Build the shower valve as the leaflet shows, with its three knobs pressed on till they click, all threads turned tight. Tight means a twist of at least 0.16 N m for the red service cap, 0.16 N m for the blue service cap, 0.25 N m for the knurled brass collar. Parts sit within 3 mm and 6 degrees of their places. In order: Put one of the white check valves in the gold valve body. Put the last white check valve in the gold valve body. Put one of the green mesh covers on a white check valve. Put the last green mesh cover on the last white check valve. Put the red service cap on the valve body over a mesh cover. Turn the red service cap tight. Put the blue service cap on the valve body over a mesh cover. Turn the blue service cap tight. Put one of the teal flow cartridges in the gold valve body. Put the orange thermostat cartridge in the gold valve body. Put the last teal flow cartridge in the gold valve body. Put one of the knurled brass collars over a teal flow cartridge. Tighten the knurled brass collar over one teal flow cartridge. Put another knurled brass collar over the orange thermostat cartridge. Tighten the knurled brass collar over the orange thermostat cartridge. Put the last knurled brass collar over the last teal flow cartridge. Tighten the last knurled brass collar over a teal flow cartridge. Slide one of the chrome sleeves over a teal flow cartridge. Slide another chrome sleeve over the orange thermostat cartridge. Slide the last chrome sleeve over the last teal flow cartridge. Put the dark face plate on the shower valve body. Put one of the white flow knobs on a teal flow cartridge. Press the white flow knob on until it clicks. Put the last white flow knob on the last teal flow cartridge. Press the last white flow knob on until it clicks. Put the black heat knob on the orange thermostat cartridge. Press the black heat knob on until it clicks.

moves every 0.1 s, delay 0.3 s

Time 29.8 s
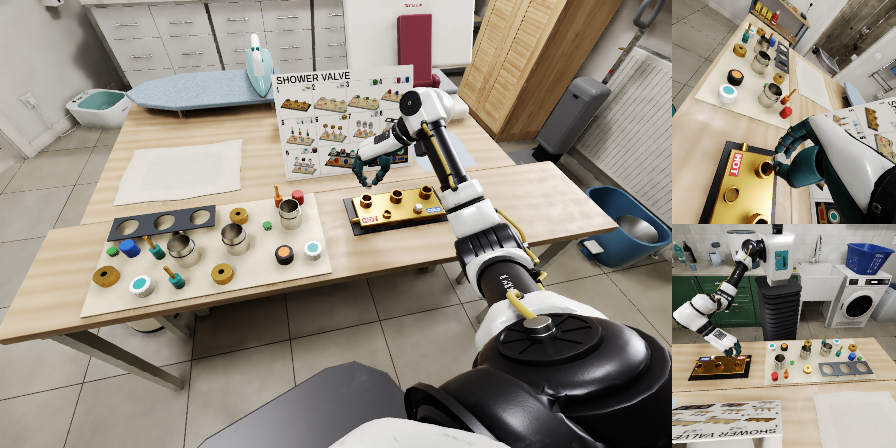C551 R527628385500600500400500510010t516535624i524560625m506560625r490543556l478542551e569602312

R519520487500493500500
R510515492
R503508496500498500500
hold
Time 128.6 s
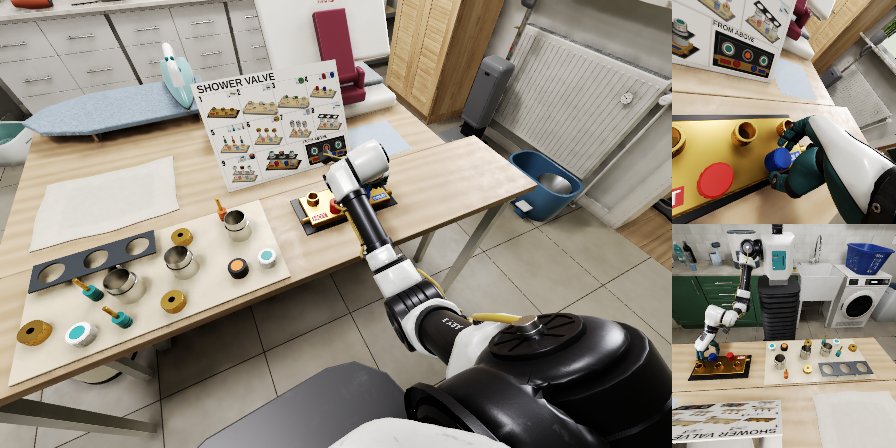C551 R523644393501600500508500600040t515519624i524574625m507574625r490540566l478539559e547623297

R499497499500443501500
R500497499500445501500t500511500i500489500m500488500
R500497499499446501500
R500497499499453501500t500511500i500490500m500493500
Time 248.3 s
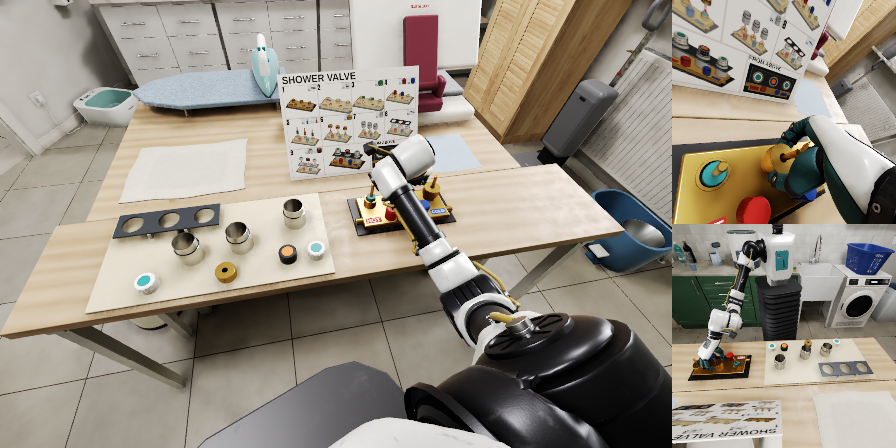C551 R550642394499600500560500580038t516519624i523572625m508573626r490543556l478541551e557619300

R500499498500559499500
R501499498500554500500i498482495
R501498498500550500500
R501499498500539500500t501521495i499490498m499490497
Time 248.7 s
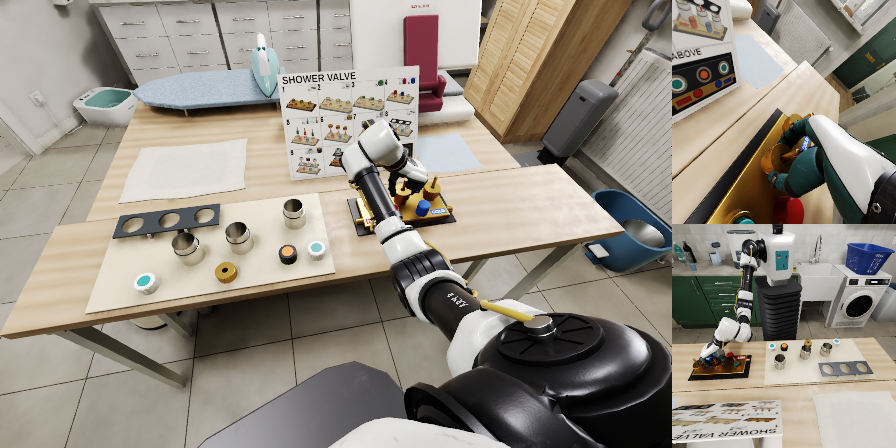C551 R550642394500600500599500513038t516519624i523572625m508572626r490543556l478541551e537611312

R500499498500523500500t500502500i500499500m500499500
R500499498500500500500t501498500i500502500m500502500
R500499498500478500500t501497500i499504500m500504500
R499499499500463500500t501493500i499509500m500509500r500499502l500499501
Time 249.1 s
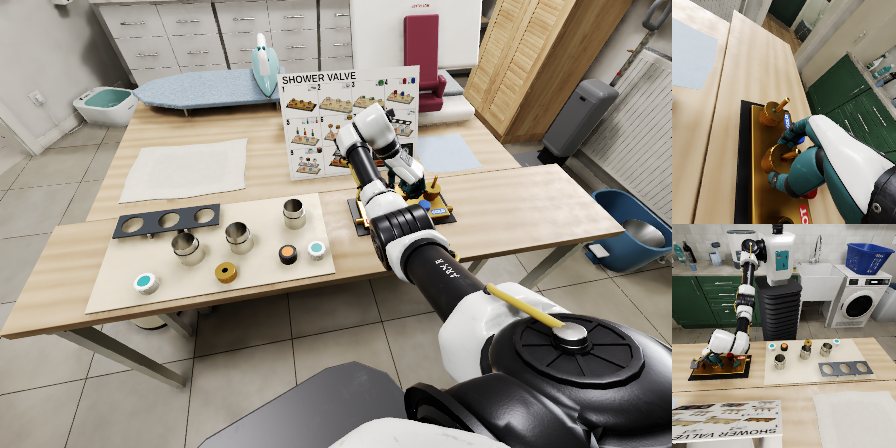C551 R550642393500600500592500461040t515518624i524572625m507573626r490543556l478541551e530597322

R499498499500453500500t499494500i500508500m499507500r500499504l500499504
R500498499500447500500t499497500i501504500r500498507l500499503
R500498498500443500500t499501500m499500500l501499505
R500498499500441500500
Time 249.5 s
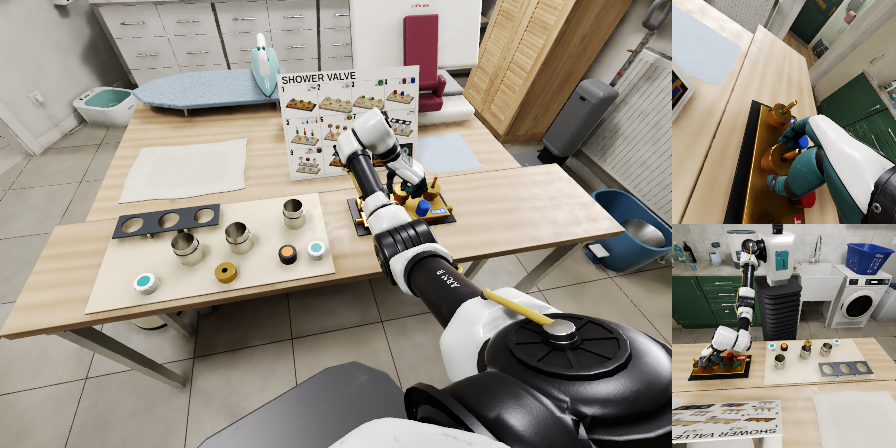C551 R550642393500600500600500500054t516512625i523580626m507580626r490542557l478541552e535608314

R500498499500441500500r500500502l500500503
R500498499500440500500t500501500r500500502l500500502
R499498499500440500500r500500502
R499498499500441501500r500500502l501500501
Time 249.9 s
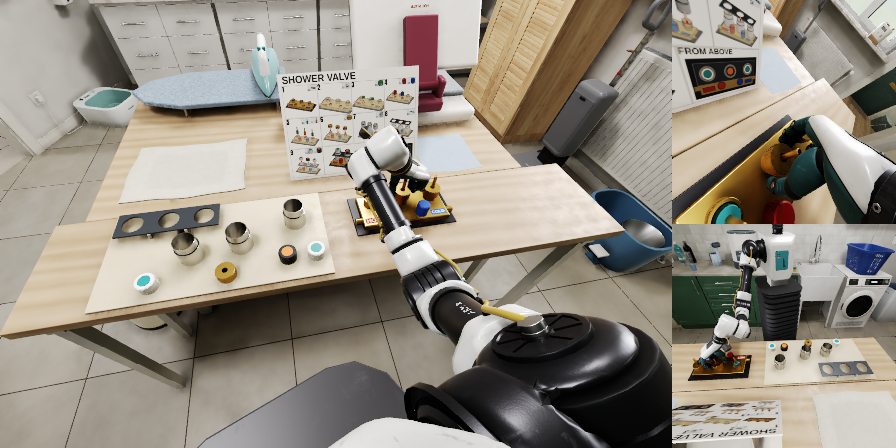C551 R550642394500600500572500570054t515512625i524581626m506581626r490540563l478540557e551619302

R499498499500442501500l501500501
R500497499500443501500r500500501
R500497499500446501500
R500497500500450501500l500499501
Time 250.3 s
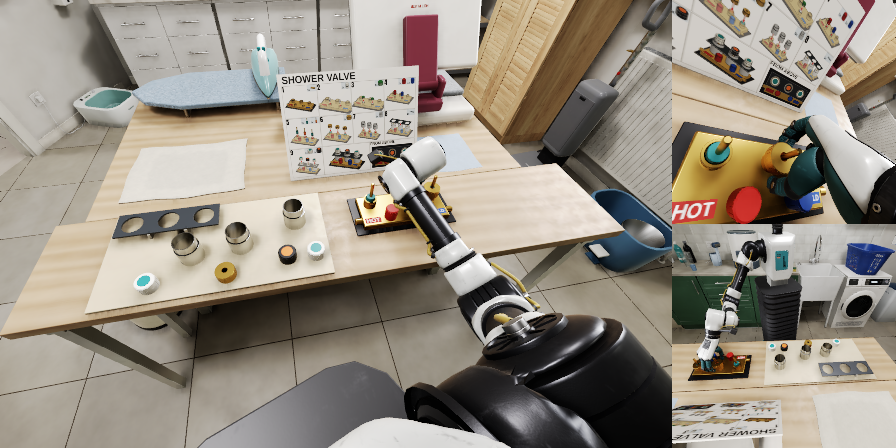C551 R549643393501600500501500600053t515513625i524581626m506581626r490540565l479540558e576613295

R500498500500454501500
R500497501499456501500
R501498500499456501500
R500498500500455501500t500505500i500495500m500494500
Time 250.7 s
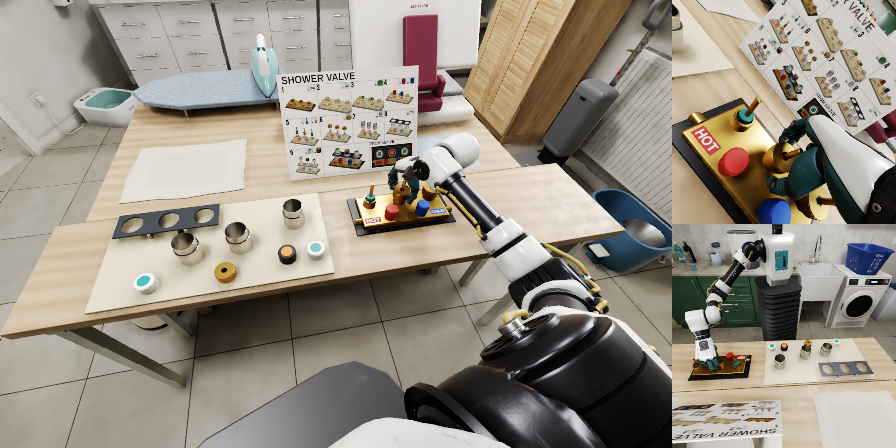C551 R549643393501600500438501578053t515513625i524581626m506581626r490540566l479539560e587602299

R500498499500453500500
R499497499500455500500t500505500i500495500m500494500
R498497498500468500500t500505500i500499500m500499499
R499497497500487500500
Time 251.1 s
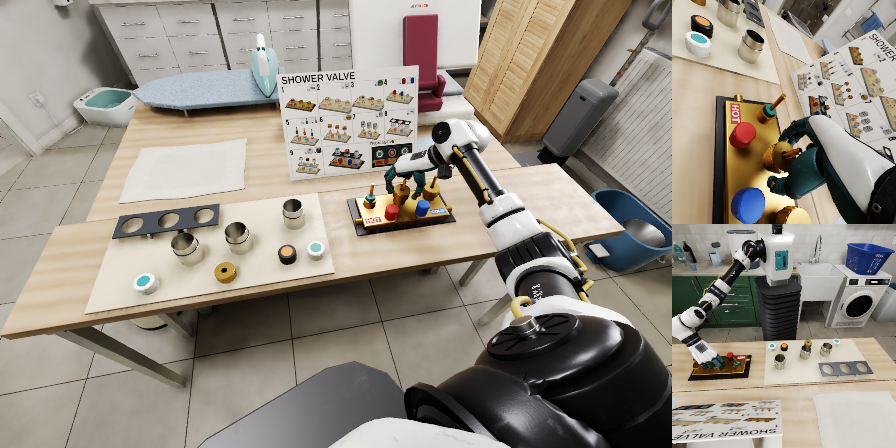C551 R550643394501600500404501529047t515516625i524578626m506577626r490540566l479539560e578598310

R501498497500512499500t500503499i500497499m500496499
R501498498500532499500t501517496i499490498m500489497r500500498l500501498
R501499498501544500500t502529492i498484497m499483495r500500497l501500497
R500498498501547500500t503533489i498482496m499481494l501501497
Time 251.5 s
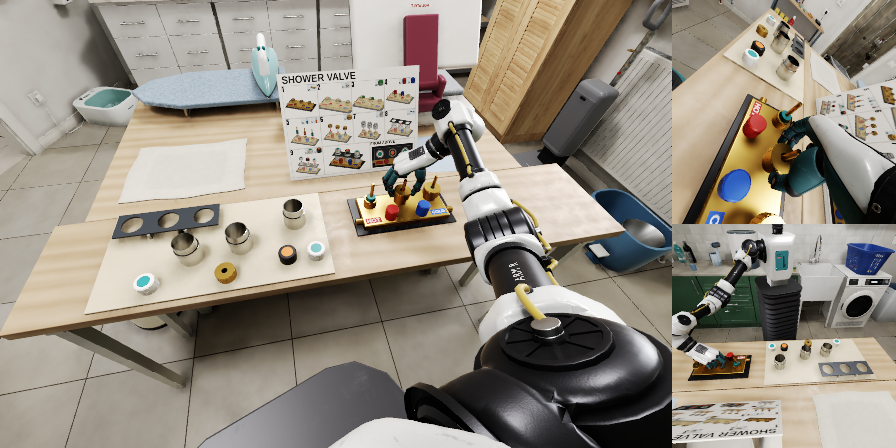C551 R550642393501600500400501507042t515519625i524576625m506576625r490540566l479539560e571596315

R500498499501547501500r500500497l501501497
R499498499501547501500t504532489i498481495m500480493r500500497
R499498499501546500500l500500498
R499498499501547500500t503529491i497483496m500482494r500500497l500500498
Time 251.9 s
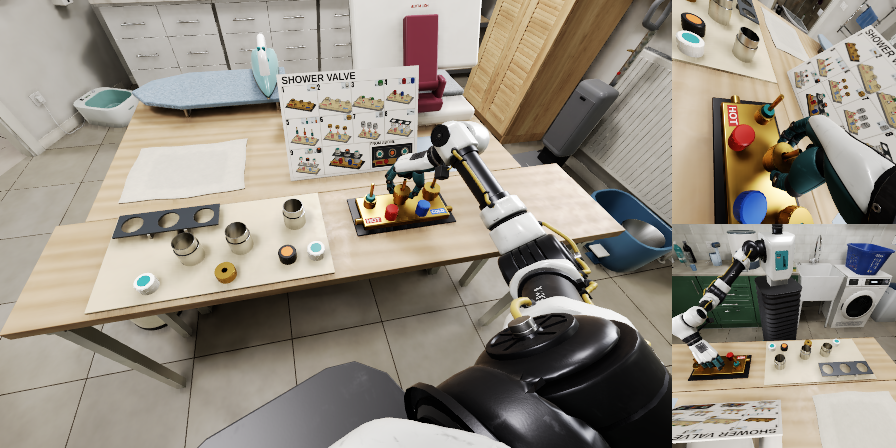C551 R549643393501600500421501561038t515522624i525574625m506574625r490540563l479540556e585600302

R499498499500550500500t503526492i497485497m500484495l500500498
R500498499500554500500t502522494i498488497m500486496r500501497l500501498
R500498500500558500500t502519495i498489498m500488497l500501498
R500498499501559499500t501518496r500501498
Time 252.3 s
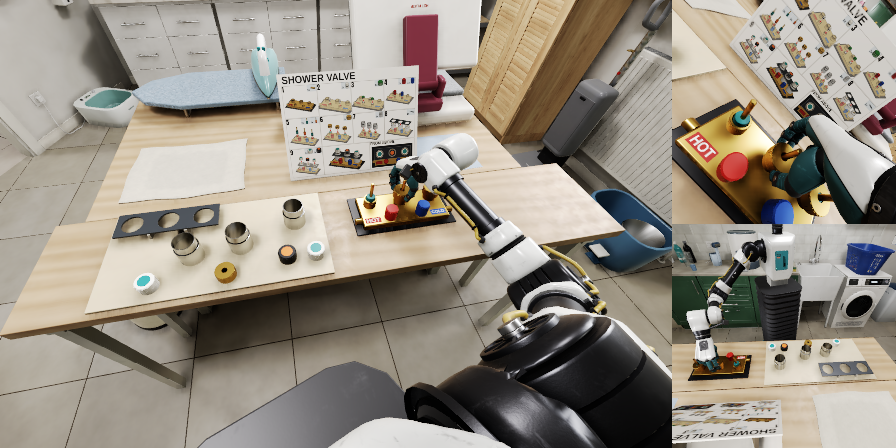C551 R549643393500600500472500596038t516522624i524574625m506574625r490540559l479540554e584607296

R500498499501559499500t501517496i498490498m500489497r500501498l500501499
R500498499500559499500t501519496m500488497l500501499
R501498499500560499500t501524494i498488498m499487496r500501499
R501498499500560499500t502528492i498486497m499485495r500502499
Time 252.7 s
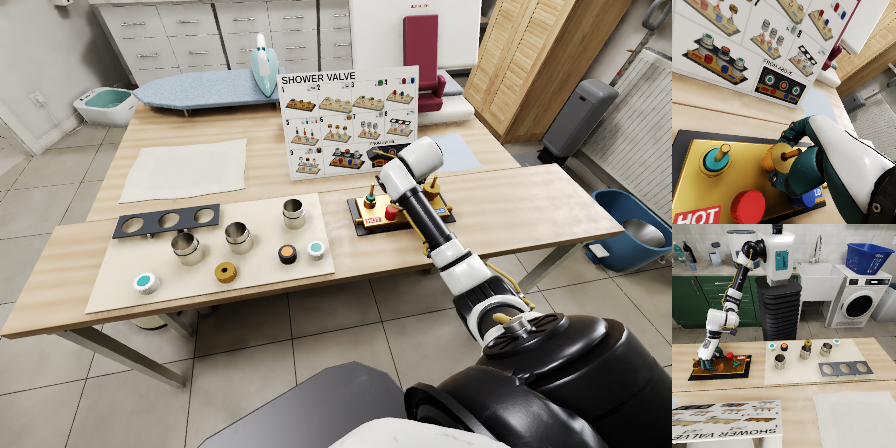C551 R549643394499600500546500589039t516520624i524574625m506574625r490541557l478541552e562619298

R501498499500559499500t502530491i498486497
R500498498500555499500t502529492
R500497498500541499500t501528492i498487497
R501497498500526499500t501526493m500487496
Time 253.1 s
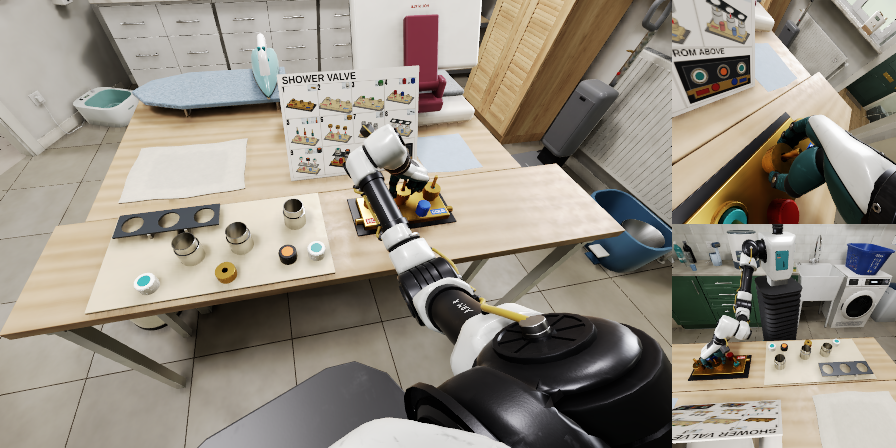C551 R550643394499600500596501529038t516520624i524573625m506573625r490543556l478542551e540614309

R501497498500517500500t501525494i498488498
R501498498500515500500t501524494i499489498m500488496
R500498498500515500500t501522495i499490498m500489497
R500498498500515500500t501520495i499491498m500490497
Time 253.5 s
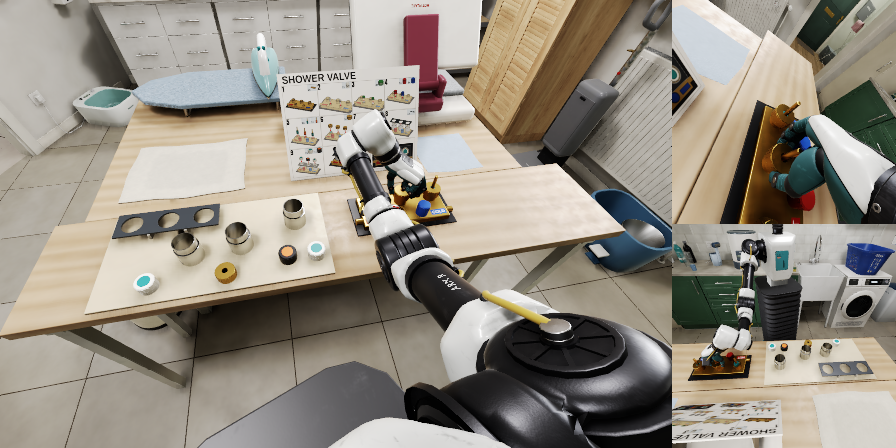C551 R550643393500600500599500486038t515520624i524573625m506573625r490543556l478542551e533605317

R500498498500515500500t501518496i498492498m500491497
R500498498500513500500t501510498i499496499m500495498
Rt500502500i500499500m500499500
R500498498500497500500t500499500i500502500m500502500
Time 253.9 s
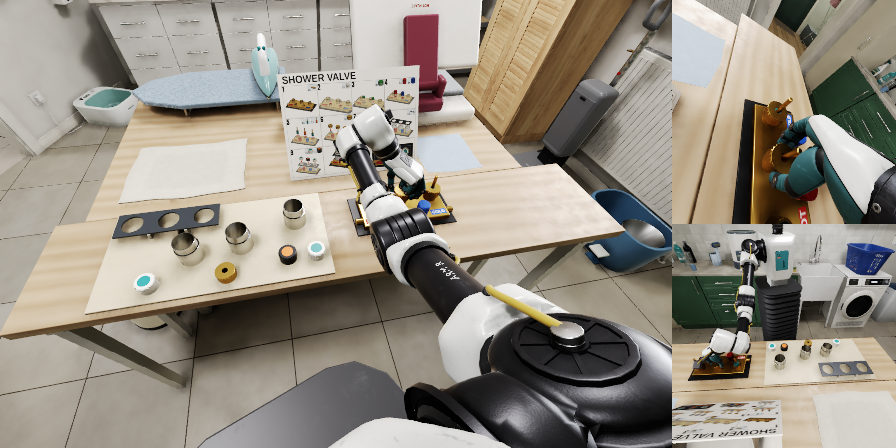C551 R550643393500600500594500467039t515519624i524573625m506573625r490543556l478542551e530599321

R500498498501480500500t500497500i500504500m500504500
R500498498501466500500t500494500i500507500m500507500r500499501l500499501
R500498498500456500500t500494500i500506500m500507500r500499502l500500503
R500498499500449500500t500496500m500503500r500498506l500499504
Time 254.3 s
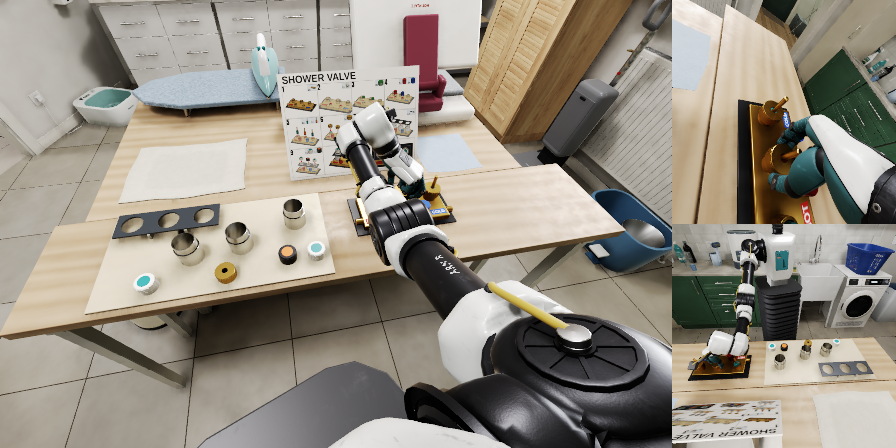C551 R550643393500600500595500469043t515517624i524575625m506575625r490543556l478542551e531600320

R500499499500444500500t500499500r500499504l501497504
R500498498500441499500t500501500r500498506l501498505
R500498498500440499500r500499505l500500503
R500498499500441500500l500500503
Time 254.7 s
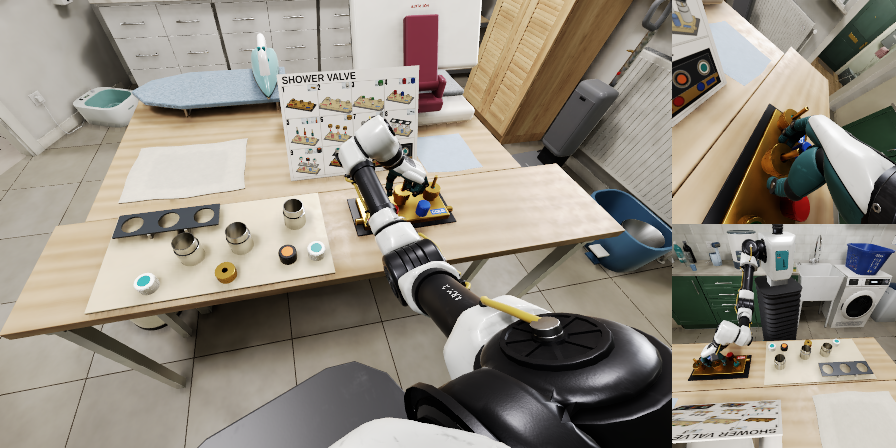C551 R550643394500600500595500533054t515512624i524581625m506581626r490541560l478540555e541614308

R499498499500442501500t500501500
R499498499500441501500r500500501
R499498499500442501500
R500497499500443501500
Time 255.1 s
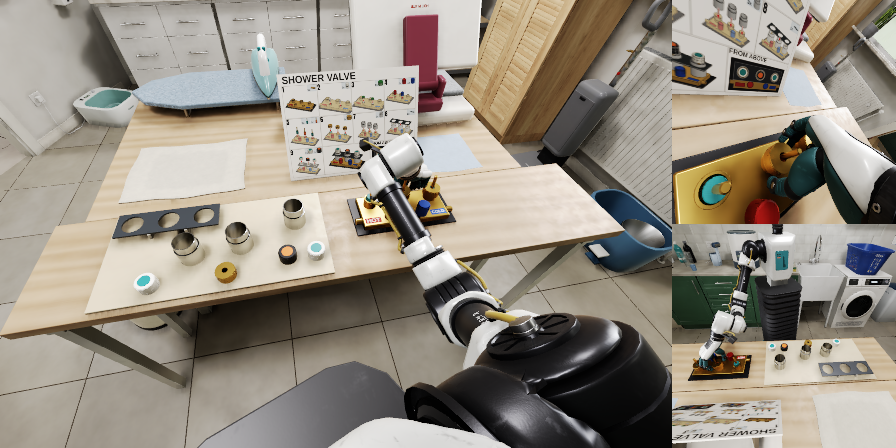C551 R550643394501600500543500590053t515513624i524581625m506580626r490540565l478539559e562618298

R500497499500446501500
R500497500500450501500
R500498500500453501500
R500497501500455501500
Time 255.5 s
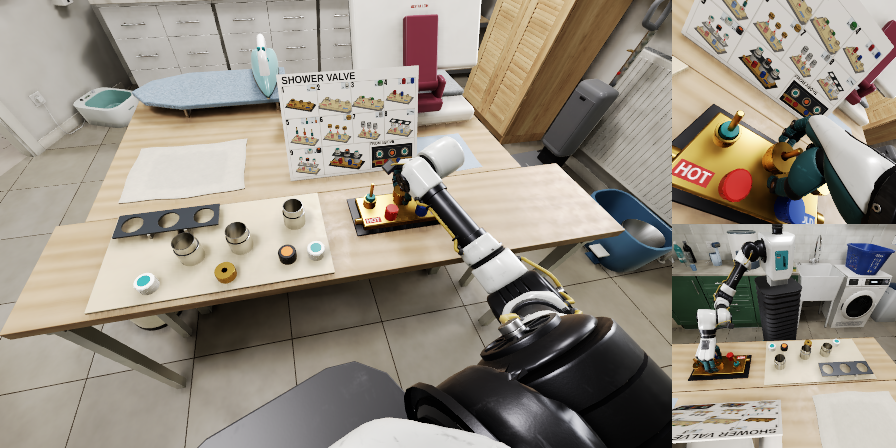C551 R549643393501600500469500595053t515513624i524581625m506580626r490540566l478539559e584607296

R501498500499456501500
R500498500499455500500t500505500i499495500m500495500
R499498499500452500500
R499497499500452500500t500505500i500495500m500495500
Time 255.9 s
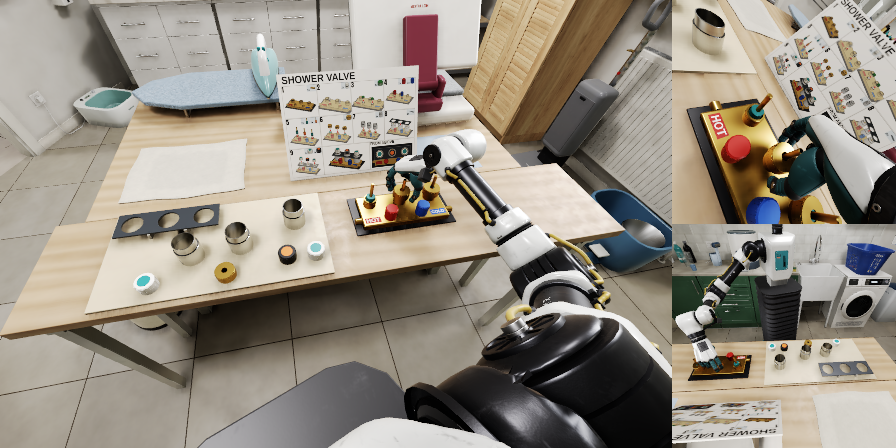C551 R550643393501600500420501560053t515513624i524581625m506580626r490540566l478539559e585600303

R499497498500464501500t500504500i500498500m501500500
Rt500504500i500501500
R500498497t500503500i500498500m500498500
Rt501516497i499492499m499490498r500500498l501500499
